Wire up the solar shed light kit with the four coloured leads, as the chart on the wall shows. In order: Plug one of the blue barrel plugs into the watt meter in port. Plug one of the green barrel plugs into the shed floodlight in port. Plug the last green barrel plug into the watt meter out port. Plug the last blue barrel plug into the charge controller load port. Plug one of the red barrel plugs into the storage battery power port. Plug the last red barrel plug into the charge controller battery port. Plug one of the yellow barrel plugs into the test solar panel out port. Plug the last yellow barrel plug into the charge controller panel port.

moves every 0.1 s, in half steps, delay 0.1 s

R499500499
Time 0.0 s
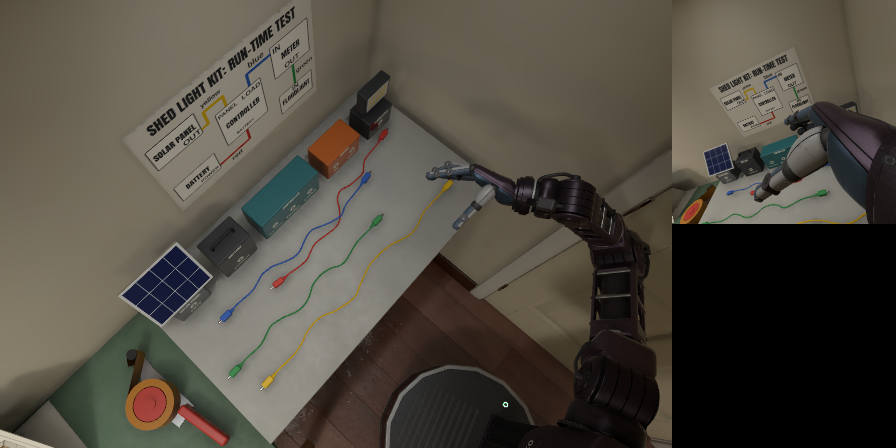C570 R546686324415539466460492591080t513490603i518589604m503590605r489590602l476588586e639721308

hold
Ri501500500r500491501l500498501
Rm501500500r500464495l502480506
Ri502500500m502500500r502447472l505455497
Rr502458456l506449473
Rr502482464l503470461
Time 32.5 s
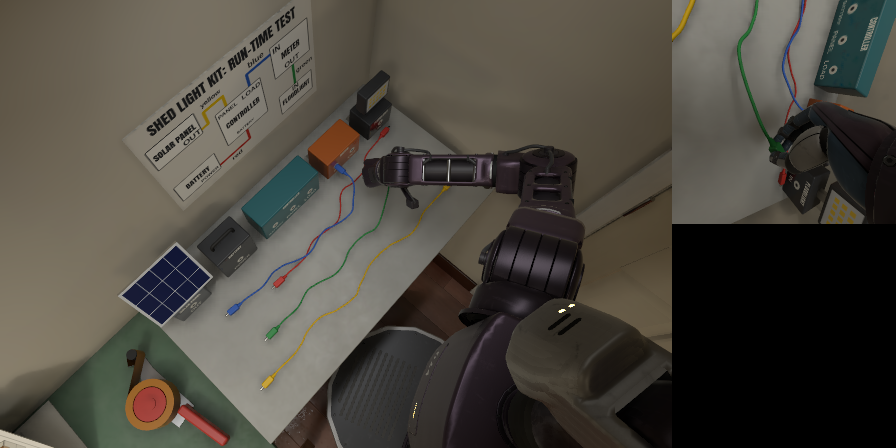C570 R529750368543573553415553497008t513528604i520550605m505549605r492535547l482535543e588678332

R510500543502468479500
R510500543502466479500
R513500542503466481500
R513500542505466482500
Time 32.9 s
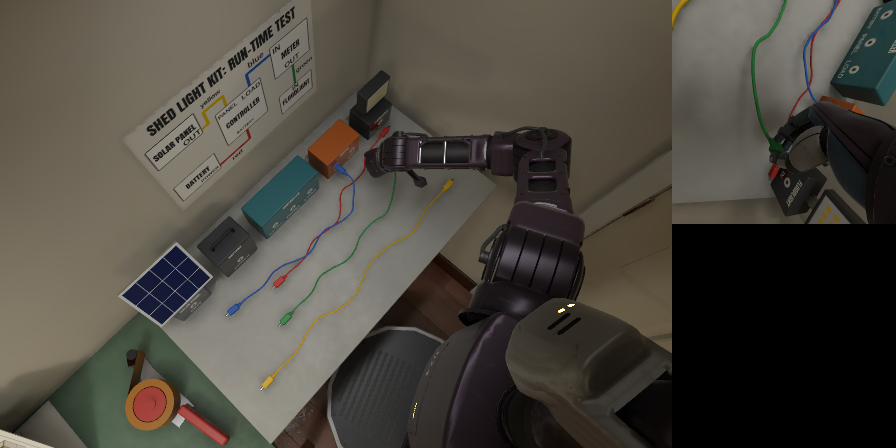C570 R531750377540566563426564479008t513528604i520550605m505549605r492535547l482535543e585673337

R513504542506466484500
R510506543506466484500
R508512542506466484500t500520492m500490496r500501500
R502516540506468484500
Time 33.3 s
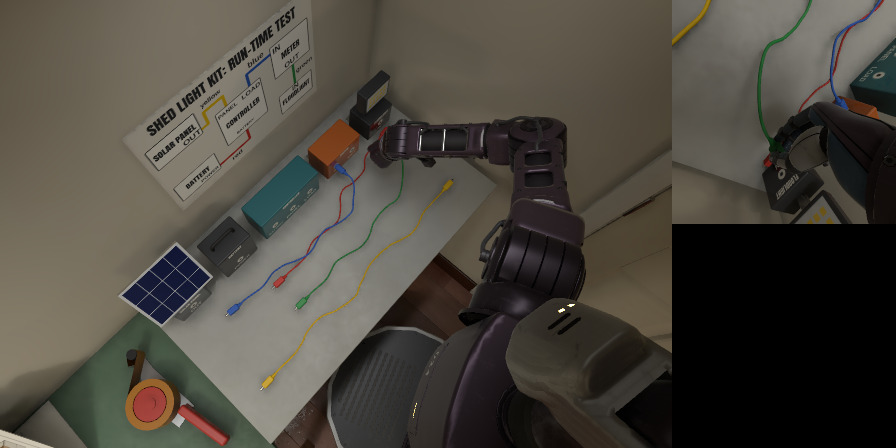C570 R534751387531560574441573466008t513528604i520550605m505549605r492535547l482535543e582671340

R497524534504474486500
R493530529503480488500
R490528522501484491500
R490524515502488494500
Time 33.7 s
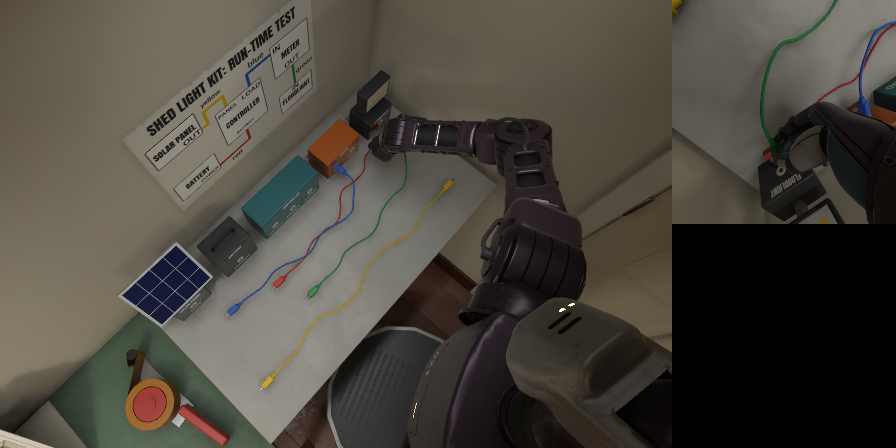C570 R533755394522555581456579458008t512528604i520550605m506550606r492535547l482535543e577674340

R492516509
R498508503501498498500
hold
hold
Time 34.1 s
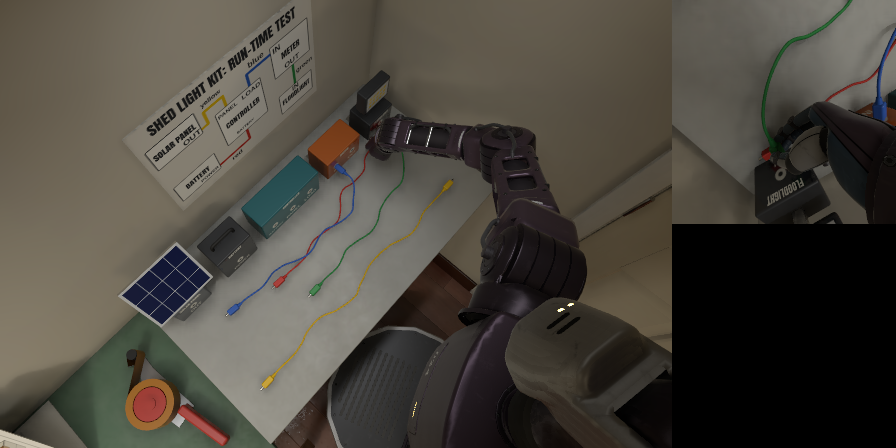C570 R532759397520554582460581456008t512528604i520550605m506550606r492535547l482535543e572677339

hold
R499498497
R501498496
R501496496
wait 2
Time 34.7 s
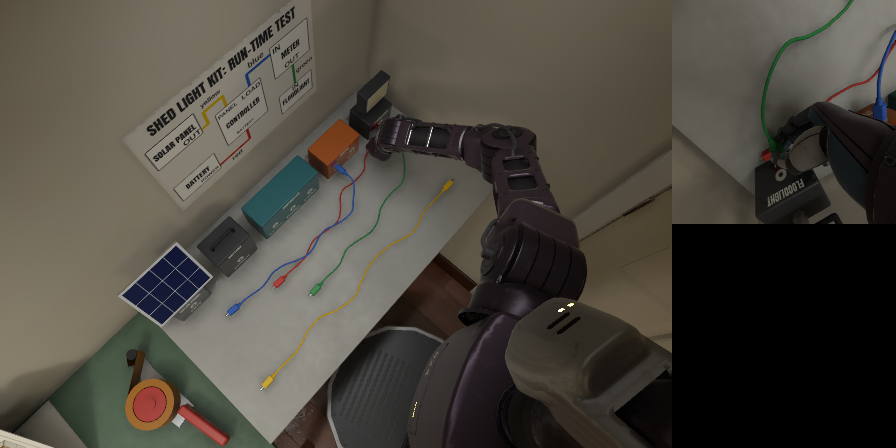C570 R532759397520554582460581456008t512528604i520550605m506550606r492535547l482535543e573677339

hold
R503500507500498500500
R504500515500496500500
R504500519498494499500
R502498518t502520492m499488494r500501499
